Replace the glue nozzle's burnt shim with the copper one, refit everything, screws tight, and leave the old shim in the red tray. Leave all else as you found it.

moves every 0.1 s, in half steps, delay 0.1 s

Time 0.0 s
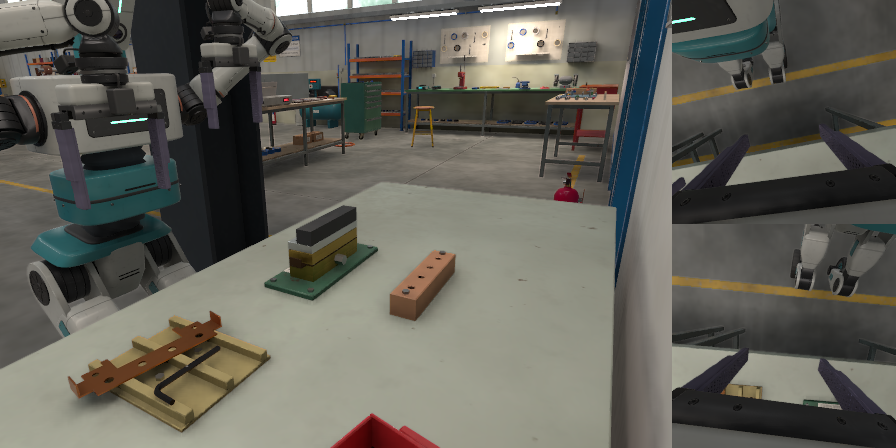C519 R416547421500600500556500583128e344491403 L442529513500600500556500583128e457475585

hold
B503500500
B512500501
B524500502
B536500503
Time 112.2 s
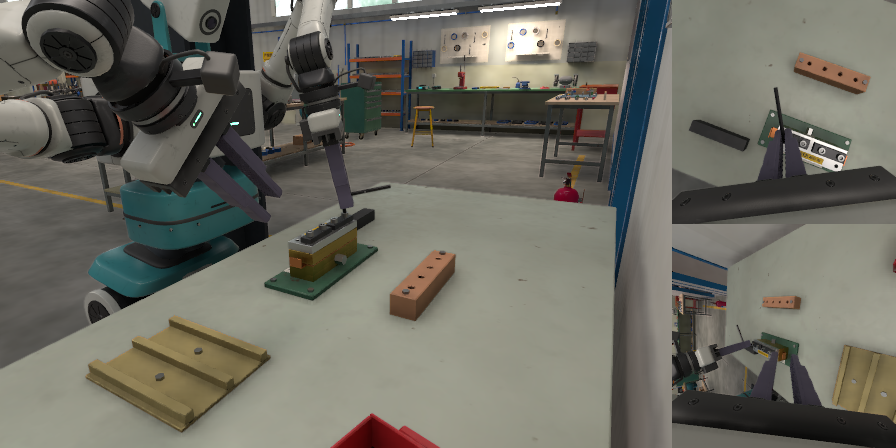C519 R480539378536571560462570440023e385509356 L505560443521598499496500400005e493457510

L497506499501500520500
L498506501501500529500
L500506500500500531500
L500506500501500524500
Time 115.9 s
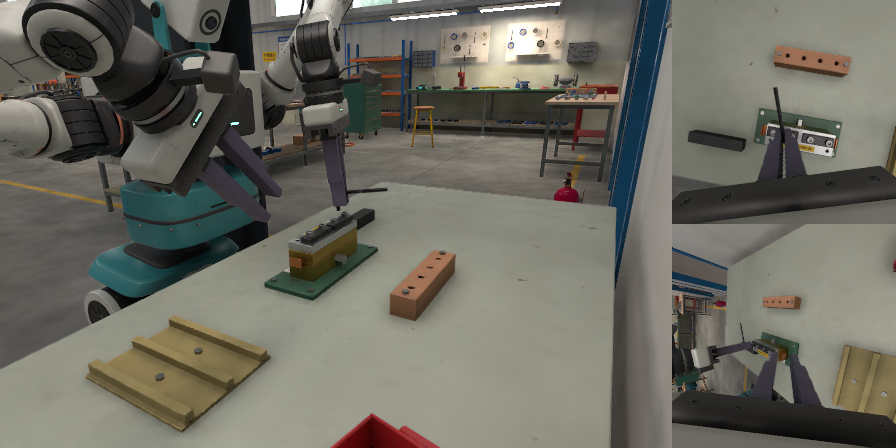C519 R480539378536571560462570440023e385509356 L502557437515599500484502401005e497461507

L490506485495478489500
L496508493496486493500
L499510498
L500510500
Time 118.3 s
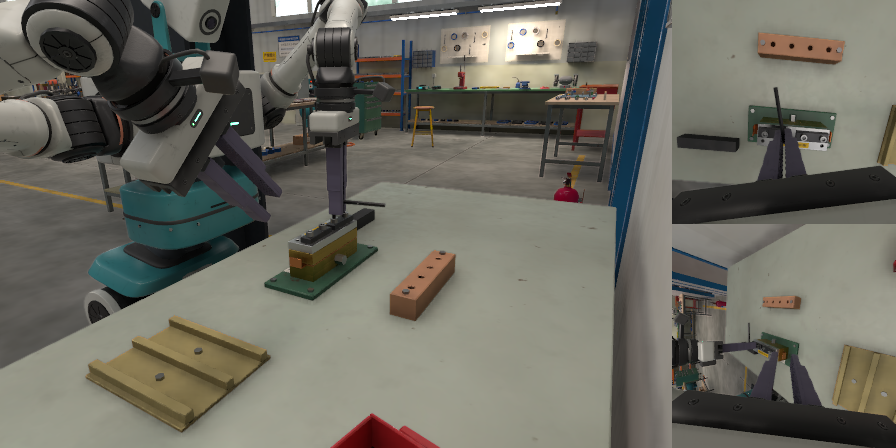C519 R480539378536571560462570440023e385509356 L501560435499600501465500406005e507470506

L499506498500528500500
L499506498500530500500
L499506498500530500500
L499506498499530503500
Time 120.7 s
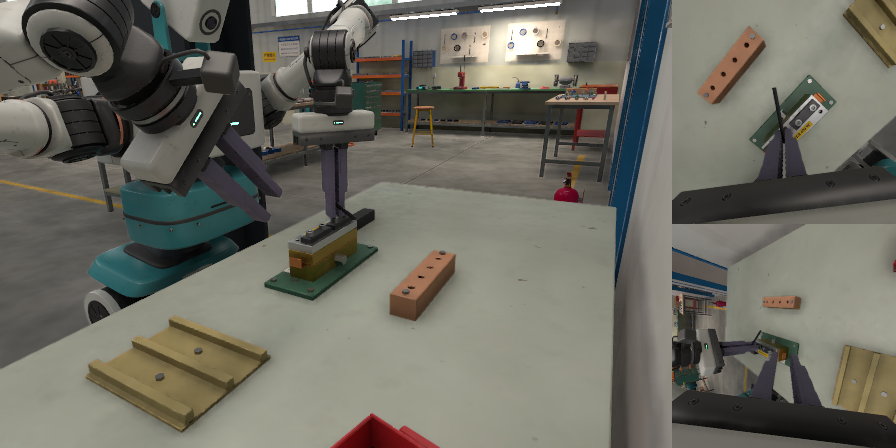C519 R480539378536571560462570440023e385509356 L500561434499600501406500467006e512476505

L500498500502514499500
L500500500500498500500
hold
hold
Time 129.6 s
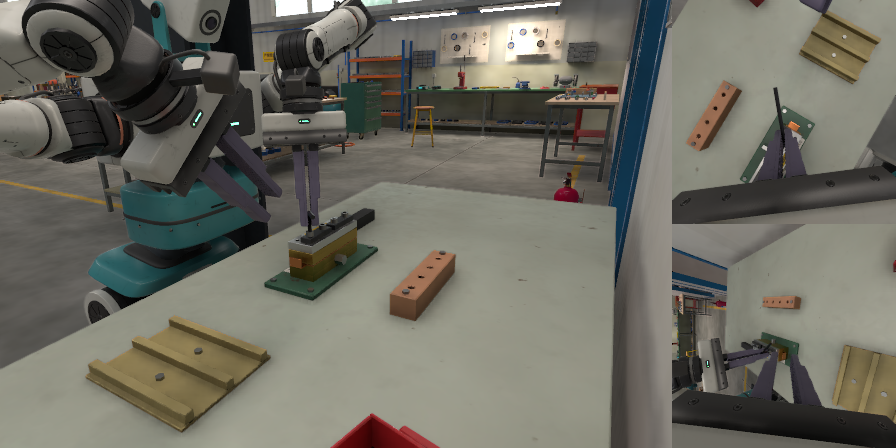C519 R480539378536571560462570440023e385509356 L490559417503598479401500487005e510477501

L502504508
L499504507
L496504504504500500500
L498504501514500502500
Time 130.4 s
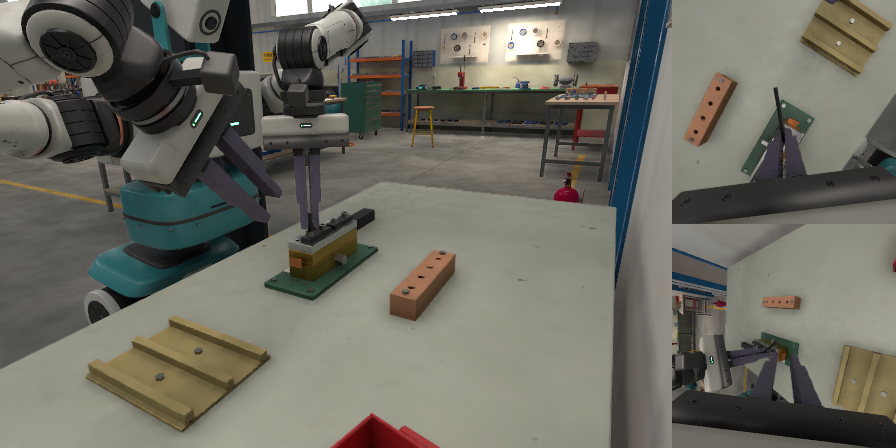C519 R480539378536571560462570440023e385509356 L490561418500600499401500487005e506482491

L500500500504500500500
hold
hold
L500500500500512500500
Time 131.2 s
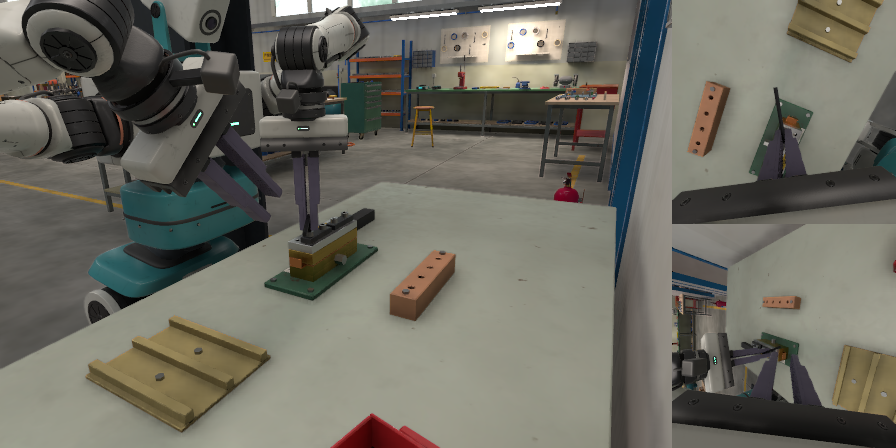C519 R480539378536571560462570440023e385509356 L489561417500600501400500507005e506483489

L498500501502528499500
L498500501500528500500
L498500501500528500500
L498500501501530502500
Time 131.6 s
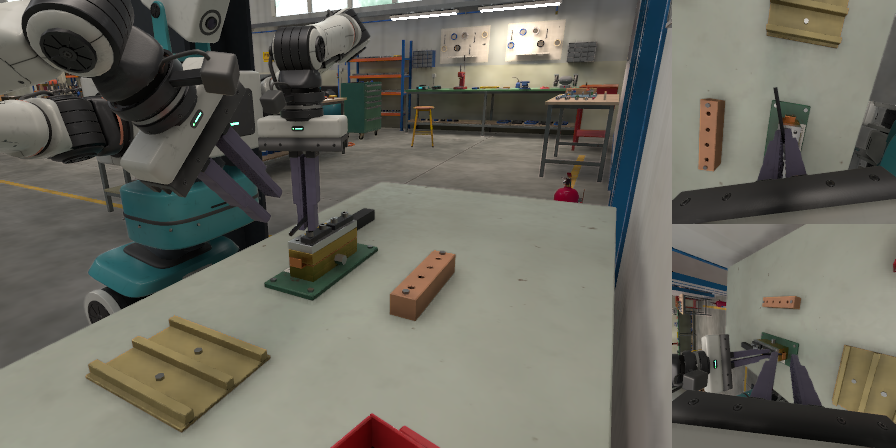C519 R480539378536571560462570440023e385509356 L489561418501600501404500528005e506484489

L498500501501530502500
L498500501500528500500
L498500501500530500500
L498500501500530500500
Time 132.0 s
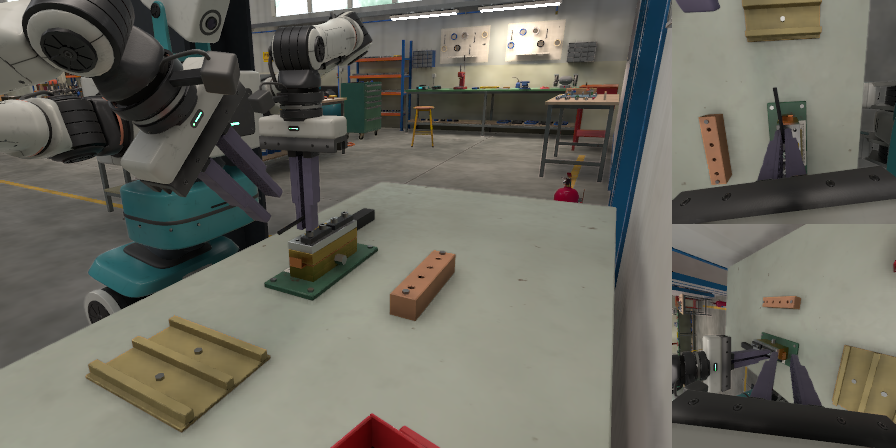C519 R480539378536571560462570440023e385509356 L489561418500600501412500548005e507486489

L498500501500528500500
L498500501500522500500
L500500500500516500500
L500500500500514500500
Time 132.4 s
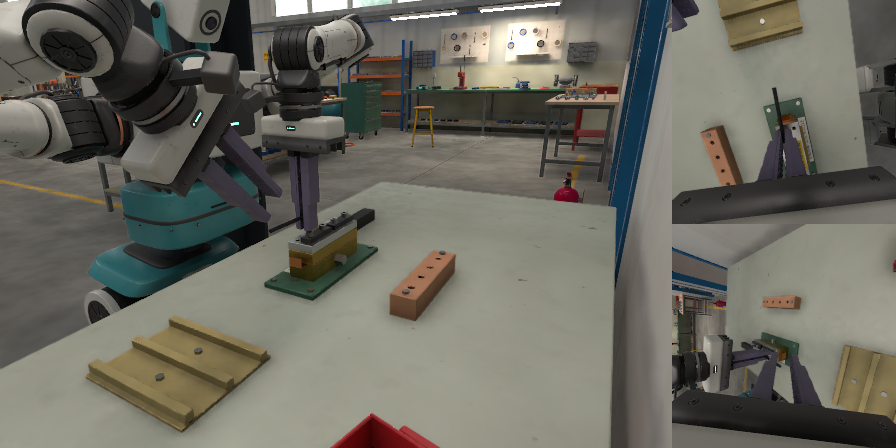C519 R480539378536571560462570440023e385509356 L489561418500600501421499561005e508487489

L500500500499512498500
L500500500499512498500
L500500500500500500500
hold
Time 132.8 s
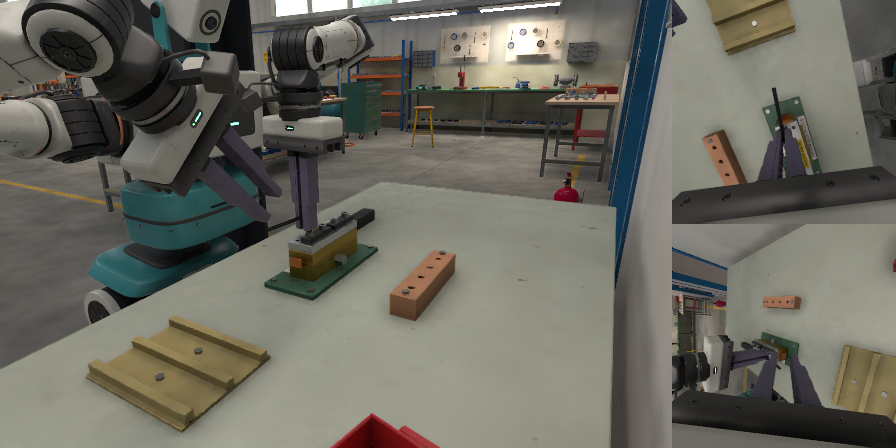C519 R480539378536571560462570440023e385509356 L489561418500600501423500564006e508487489

hold
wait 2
L500500500500500500500
L500500500500492500500
L500498500500484500500
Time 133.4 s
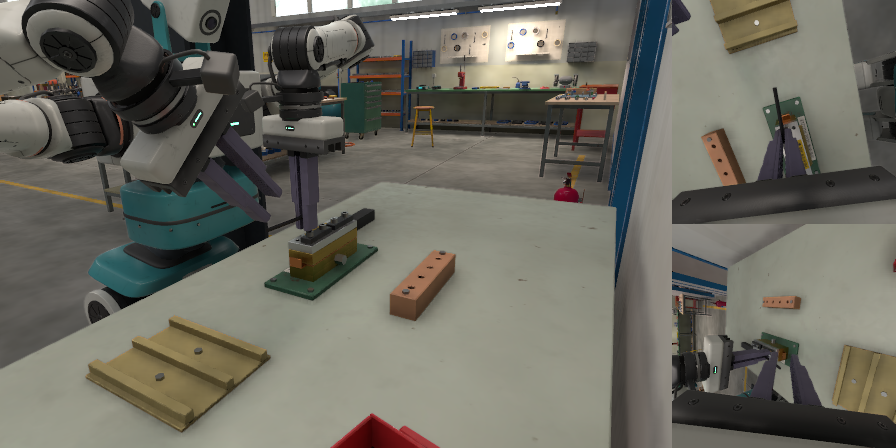C519 R480539378536571560462570440023e385509356 L489561418500600501421500561005e508487489

L500488500500488500500
L500478500500494500500
L498474501495488503500
L497476499490478507500
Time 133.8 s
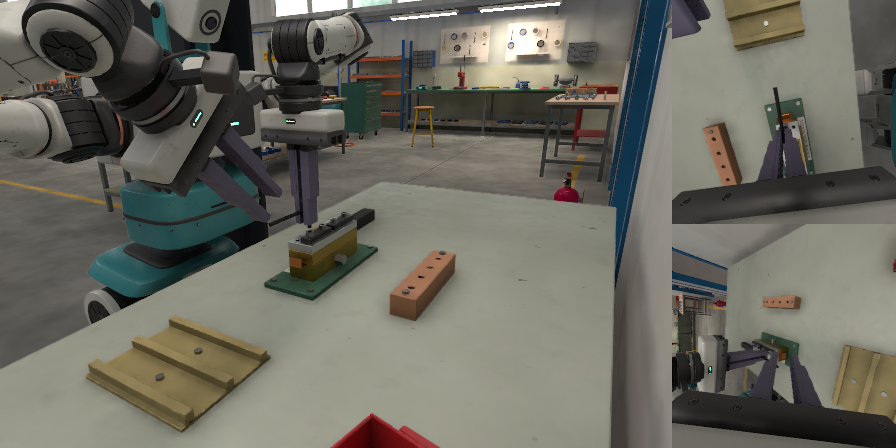C519 R480539378536571560462570440023e385509356 L488557418500600499416500554005e508485491

L496480500488470508500
L496488500489468510500
L496492500488468513500
L496494500488468513500
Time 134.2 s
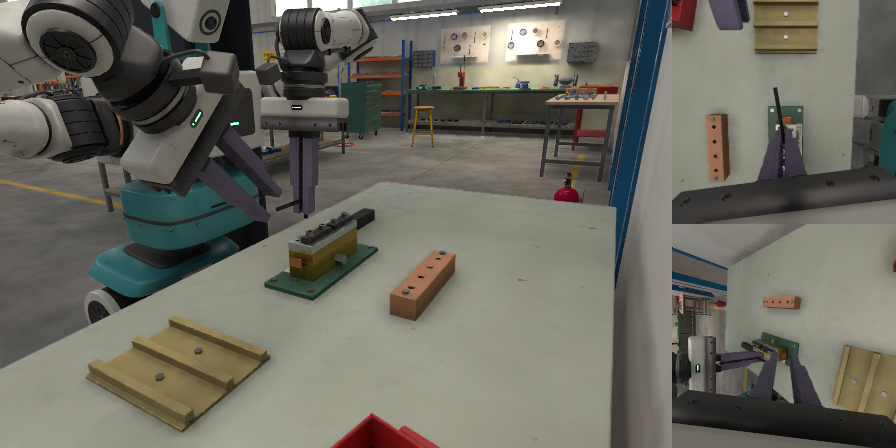C519 R480539378536571560462570440023e385509356 L488554418493599490406497533005e512483497

L496494500488468513500
L496494500491468513500
L496494500491468513500
L496494500490468516500
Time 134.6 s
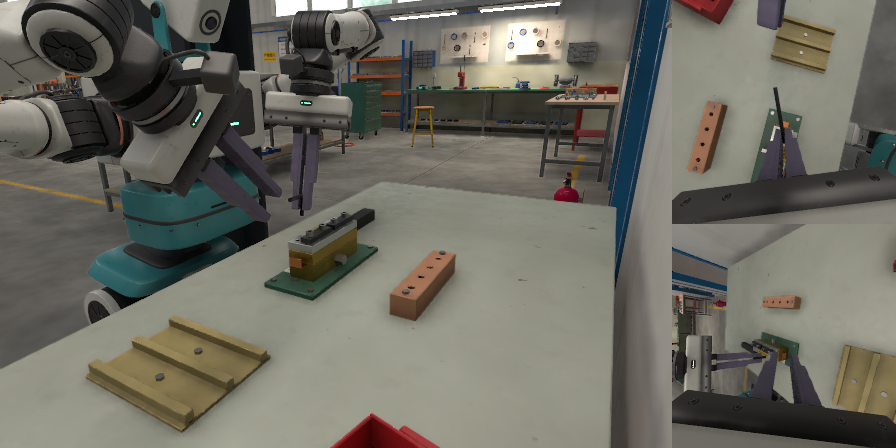C519 R480539378536571560462570440023e385509356 L486552418487597479401489509005e515482504

L496494500490468516500e512494532
L496494500493470517500
L494494501493470517500
L496496502492470520500
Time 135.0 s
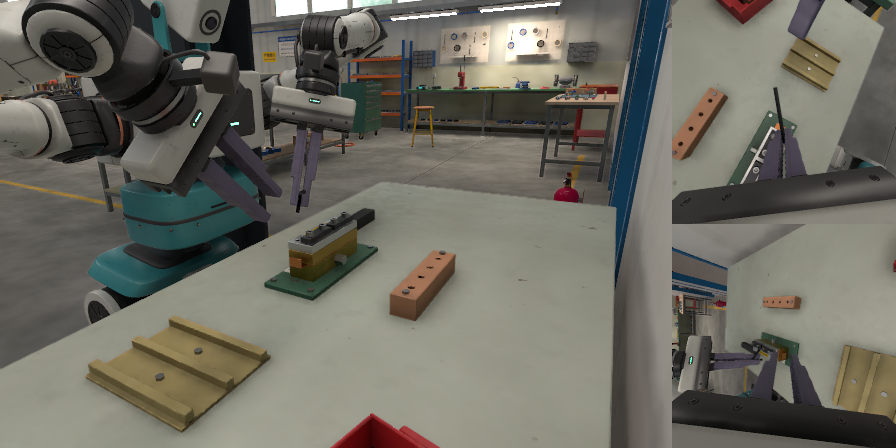C519 R480539378536571560462570440023e385509356 L485551418481593469404476486005e518482511

L496494502492470520500
L496494500495470521500
L496494500495472521500
R502500504 L496494500495472521500
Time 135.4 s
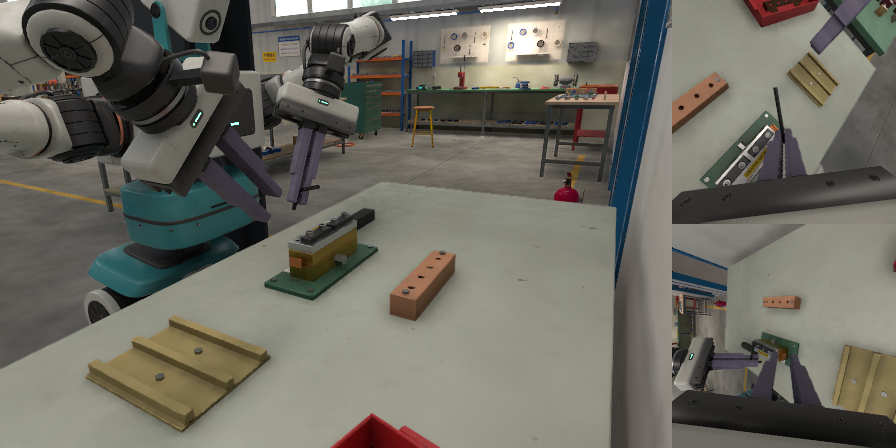C519 R480539378536571560462570440023e385509356 L484550418475588459414461466005e521483517

R513498521 L496492500496472522500
R525496541 L496492500496472522500
R537494560 L496494502496472524500
R545492572 L496494502496474524500
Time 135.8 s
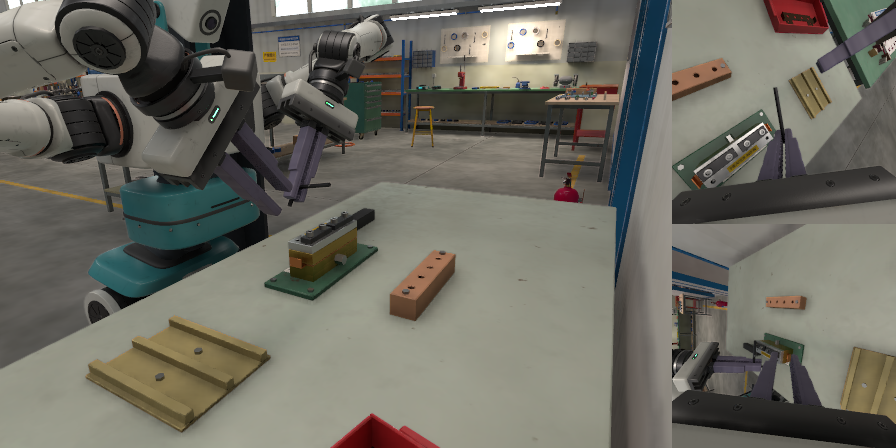C519 R485538387536571560462570440023e389508356 L483548418470582450432445451005e522484523

R547492577 L496492502496476524500
R546492578 L496492500497476526500
R543502572e538484505 L496494500498476528500
R538516564 L496494502497478526500
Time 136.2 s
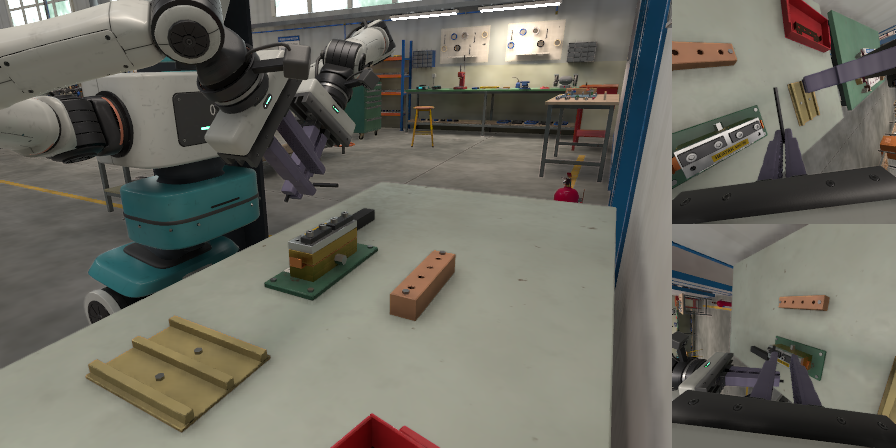C519 R495537404536571560461570440023e398505357 L482547418465574443455433441005e524486529

R527522545 L498496501498486514500
R516524528 L498498501
R512522519 L499498498500500500500
R511520517
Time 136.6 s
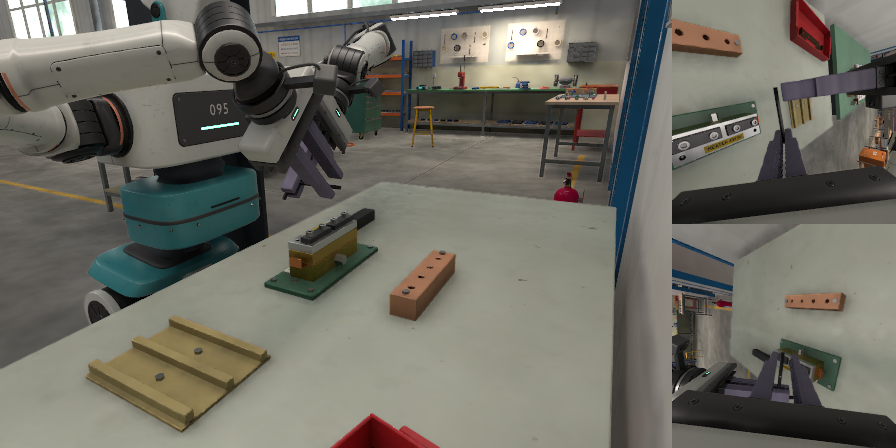C519 R500542411536571560462570440023e402505357 L482546418464571440463430439005e525486531

R507512510
hold
hold
R498498501
R497498504
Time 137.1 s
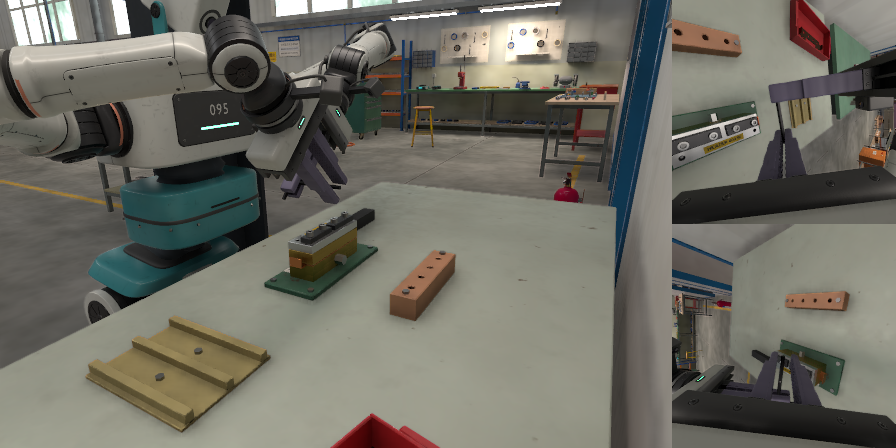C519 R501544413536571560462570440023e403505357 L482546418463571440463430439005e525487531

R497498504
hold
hold
R500500500500500500477
hold
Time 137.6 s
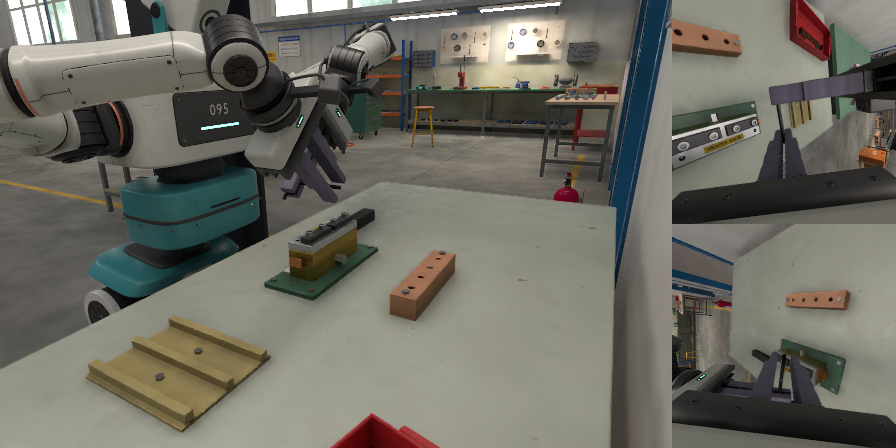C519 R501544413536571560462570440023e403505357 L482546418463571440463430439005e525487531

hold
hold
L500500500
hold
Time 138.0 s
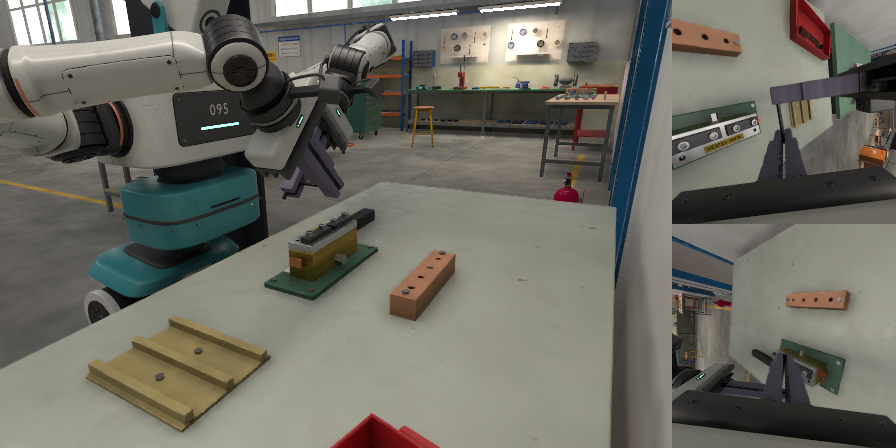C519 R500544413536571560462570440005e403505357 L482546418463571440463430439005e525487531

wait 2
L500500500500498500540
L500500500500498500540
L500500500499500498540
L500500500499500498538
hold
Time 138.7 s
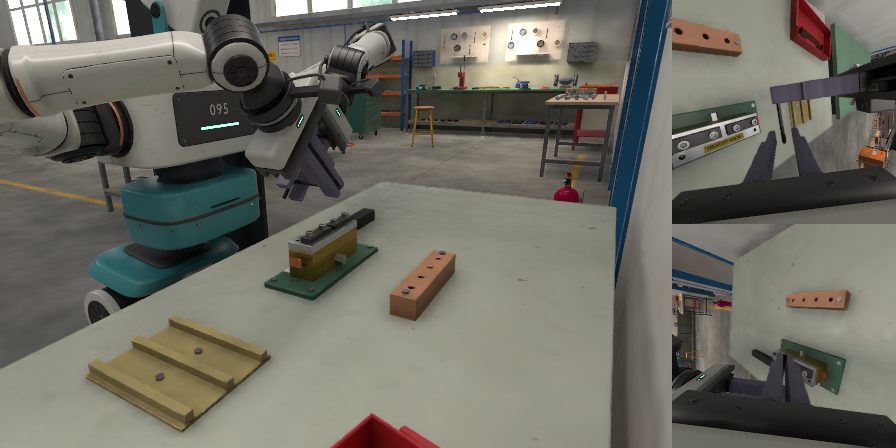C519 R501544413536571560462570440005e403505357 L482546418464571440463430439045e525486531

hold
hold
hold
L506490508
L517470525
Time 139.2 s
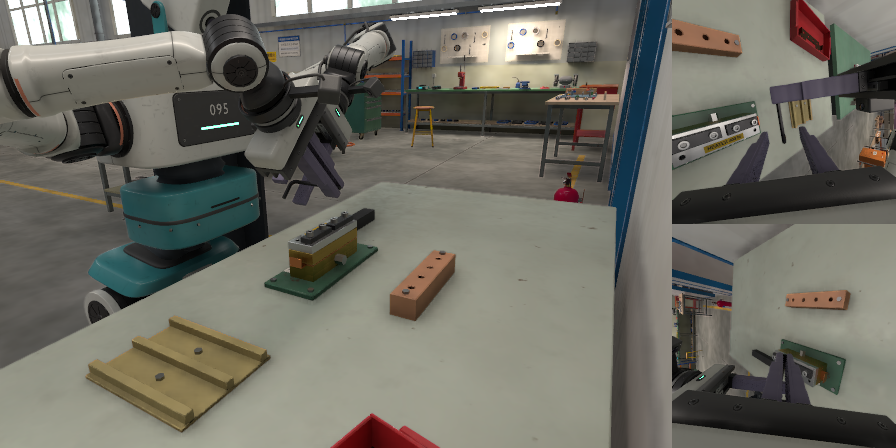C519 R501544413536571560462570440005e403505357 L482546419464571440463430439056e525486532

L524464544500504496500e497494548
L528474555500512487500
R494506492495494498500 L526490556503520479500
R484514477483484493500 L521508550504524476500
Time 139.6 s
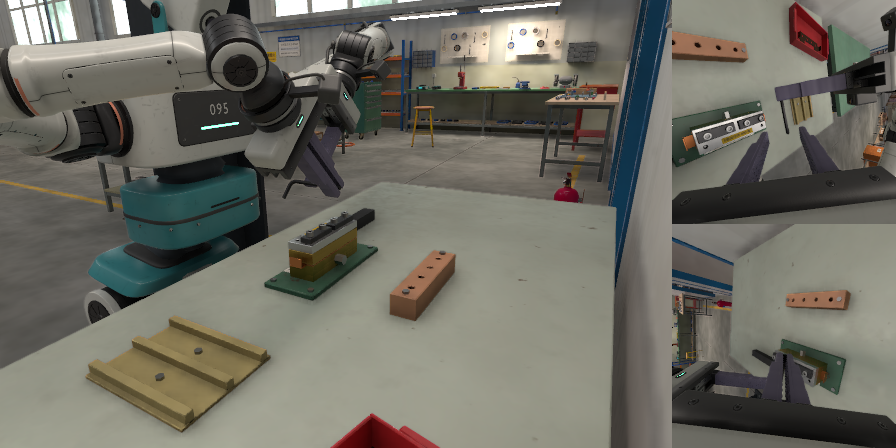C519 R500544413536571560462570440005e403505357 L488540429465574442455433442056e524486543

R476518465477478489500 L517518543503524474500
R471520463475476490500 L516522541504526473500
R471520463474474493500 L517520543505526475500
R472520462474474493500 L517520543506526477500
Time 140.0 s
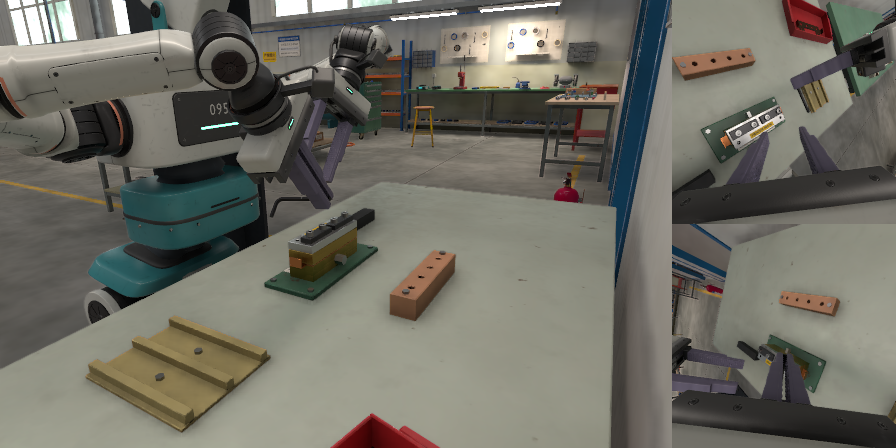C519 R495548406532579553479560423005e400506357 L492543439470582450432445451056e524487547

R472520462475474495500 L517520543506528477500
R472520462477472494500 L514520542504528478500
R472520462477472494500 L514520542505528479500
R471520463478472496500e487494500 L517520543508528480500e496498513
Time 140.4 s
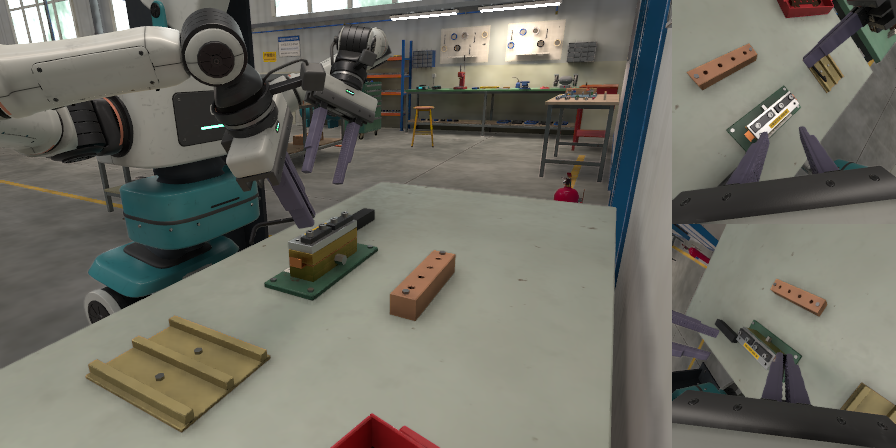C519 R489552397527586543499545411005e397506356 L495548448476588459415460466056e524488550

R472520462476470496500 L517520543508528480500
R472520462479470497500 L517518543508530480500
R471520461479470499500 L517518543508530480500
R471520461479470499500 L515520544509530482500
